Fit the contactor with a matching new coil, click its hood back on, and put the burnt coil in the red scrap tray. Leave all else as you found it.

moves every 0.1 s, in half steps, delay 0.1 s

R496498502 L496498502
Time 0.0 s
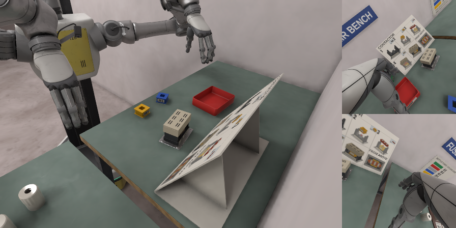C537 R439578359499600500555500416104t509490633i525612635m507613635r489613631e342545361 L528573448500600500446500584104t509510633i525388635m507387635r489387631e519567546

hold
Lr499511501
Lr499545493
Li501500500r500563468
Lr501553444
Lr502524450
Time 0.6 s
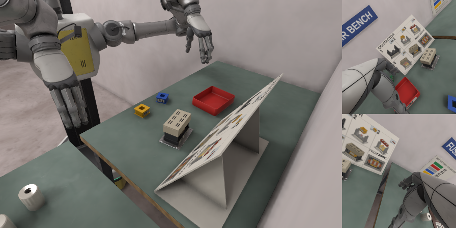C537 R439578359499600500555500416104t509490633i525612635m507613635r489613631e342545361 L527573448500600500446500584104t509510633i526388635m507387635r488452599e519567546

hold
Lr500500492
Lr500500498
R497496499 L498494501
R497486499e502490499 L498486501e502490495
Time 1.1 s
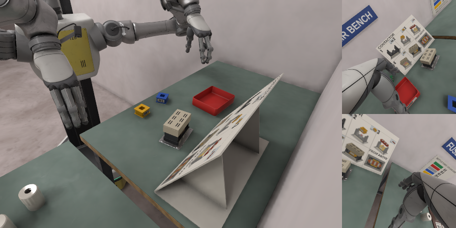C537 R439578359499600500555500416104t509490633i525612635m507613635r489613631e342545361 L528572448500600500446500584104t509510633i526388635m507387635r489457572e519567546

R498472501e502476499 L496472500e502478495
R496460502e502464499 L496458500e503464496
R496452502e503458501 L496450502e502456495
R496444500e503454501 L496444502e503454492
R496446502e503454501 L496446502e503456492
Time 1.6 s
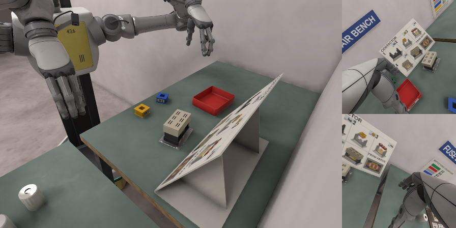C537 R439568358499600500555500416104t509490633i525612635m507613635r489613631e342536361 L528562448500600500445500584104t509510633i526388635m507387635r489457572e519557546

R498450501e503456501 L496450502e502458495
R498458501e504462500 L498458501e502462495
R496458500e502462499 L498458501e502462495
R496456500e502460499 L498454501e502460495
R496456500e502460499 L496456502e502460495
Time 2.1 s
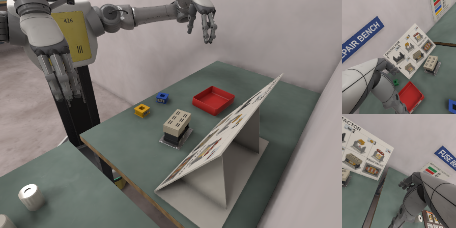C537 R439557358499600500555500416104t509490633i525612635m507613635r489613631e342524361 L528551448500600500446500584104t509510633i526388635m507387635r489457572e519546545

R496456502e504460500 L495456503e502462495
R498456501e504460500 L496456500e502460495
R498458501e504460500 L496456502e502460495
R496456502e502460499 L496456502e502460495
R496454502e502458499 L496454502e502460495
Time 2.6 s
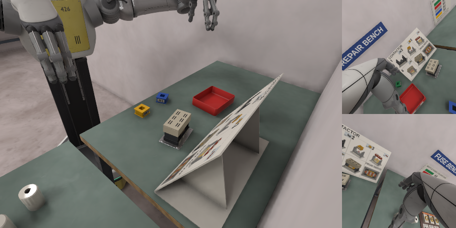C537 R439546359499600500555500416104t509490633i525612635m507613635r489613631e342513361 L528540448500600500446500584104t509510633i526388635m507387635r489457572e519535545

R496452500e502458499 L496452500e502458495
R496456500e502460499 L496454502e502458495
R496464500e502464499 L496462502e501462497
R496476502e504472498 L496476502e502474499
R498488501 L498488501e502488495
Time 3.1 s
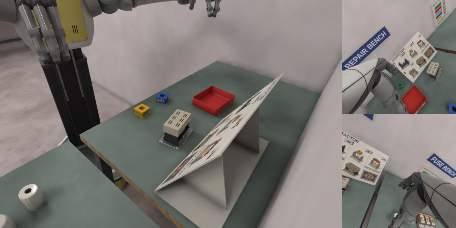C537 R439536358499600500554500416104t509490633i525612635m507613635r489613631e342503361 L527530448500600500445500584104t509510633i526388635m507387635r489457572e519525546

R498496501
hold
L496496500
hold
R499498503t500501500i500499500m500498500r500498500 L496500500t501496501i500502501m500502500
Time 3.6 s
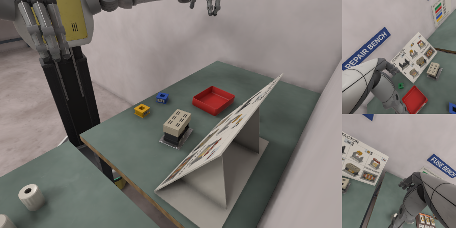C537 R439536358499600500555500416104t509490633i525612635m507613635r489613631e342503361 L528530448500600500446500584104t509510633i526388635m507387635r489457572e519525546

R517510511500496500500t501505501i500495501m500495500r500495500 L494522488493496504500t501493501i500506501m500505500
R540526520500492500500t501506500i500495500m500492500r500492500 L493548472487492509500i500509500m500508500
R562546529500488500500t501506500i500495500m500495500r500495500 L493578461481488516500t501496500i500507499m500505500
R575558531499486498500t501504500i500496500m500495500r500495500 L492594454478486518500t501497499m500505500
R579564536499484498500t500501500i500499500m500499500r500496500 L490602454476484519500t501497500i500499499m500504500
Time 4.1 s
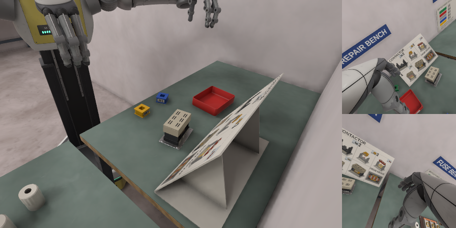C537 R451545364499600500561501421091t510498634i525605635m506605635r489605631e352507362 L526545440491599488439504579089t510502634i526398635m506395635r489457572e519536546

R576564535499484498500t500509501i500495501m500497500r500497500 L488602455476484519500t500497500i500502500m500503500r500500499
R573566537499484498500t500502500i500499500m500499500r500499500 L486604455476484519500t500499500i500501500
R575568536501484497500t500503500i500499500m500499500 L487604453475484517500
R574568534501484497500t500510500i500495500m500496500 L488606455475484517500i500499500
R576568533499484498500t500499500i500499500m500499500 L490606454475484517500
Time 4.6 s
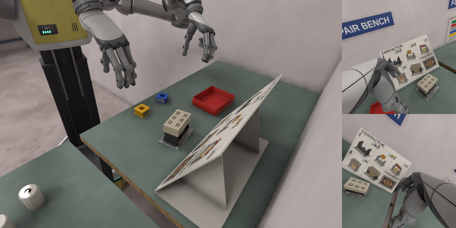C537 R471562372499600500571501430082t511504634i525601636m506602635r489602631e369517366 L524571426478591466428508568085t510500634i526399635m506398635r489457571e515564544

R574568534499484498500 L489606456476484519500
R575568536499484498500 L488606455476484519500
R574568534501484497500 L489606456475484517500
R574570534501484497500 L487608457475484517500
R571572533499486498500e561556545 L488604459475484517500
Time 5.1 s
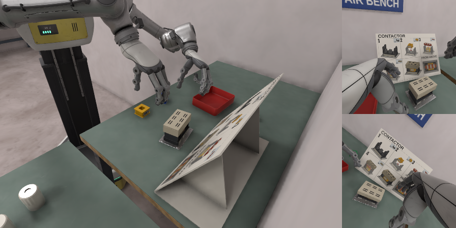C537 R491580381499600501581501441084t510501634i525601636m506602635r489602631e386527375 L521599414470577444418508556085t510500634i526398635m506398635r489457571e499593539

R571570533498486496500 L489600461477486516500
R567568531498486496500 L491584469482488514500
R564564528498486496500 L494560479487490509500
R548556523499488498500 L495532491492494506500
R533544517499490498500
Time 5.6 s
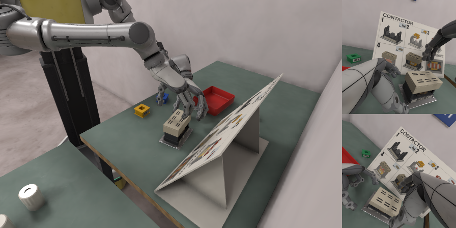C537 R508598389499600500587501451085t510501634i525601636m506602635r489602631e400539388 L519617406467565431412506547085t510500634i526398635m506398635r489457571e483610534

R515524508 L498498501
hold
hold
hold
hold
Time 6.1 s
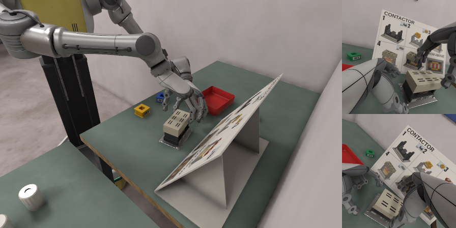C537 R511601389500600500588500453085t510501634i525601636m506602635r489602631e402541390 L520617406467564431412506547085t510500634i526398635m506398635r489457571e483610534

hold
R496496500 L498494501
R494494501
hold
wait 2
R497524499t500502500i500498500m500496500r500496500 L482514469499500498500t501496500i500504500m500504500
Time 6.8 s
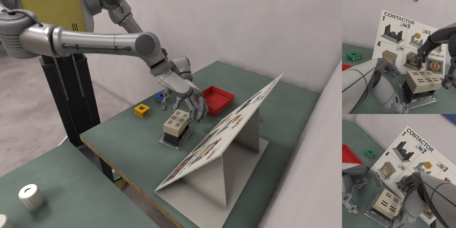C537 R510601389500600500588500453085t510501634i525601636m506602635r489602631e401541390 L520617406467564431412506547085t510500634i526398635m506398635r489457571e484610534

R501550497t501506500i500495500m500493500r500493500 L469530440t501492500i500508500m500507500
R501556497t501509500i500492500m500490500r500490500 L464532435t502490500i500511500m500510500
R497540499501500497500t502510500i500490500m500490500r500490500 L474520453t502489500i500511500m500510500
R496518502t502510500i500490500m500489500r500489500 L485506479t502489500i500511500m500511500
Rt502510500i500490500m500489500r500489500 Lt501491500i500505500m500510500
